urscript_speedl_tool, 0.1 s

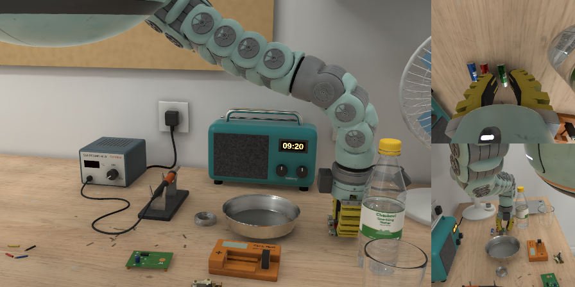R 241 363 751, 0 99 16, -7 16 -99, 21. Camera 393, 0 27 96, 100 0 0

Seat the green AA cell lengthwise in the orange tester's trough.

speedl(in_tool([0.000, -0.001, 0.025, 0.00, 0.00, 0.00]), a=5)
rq_move(198)
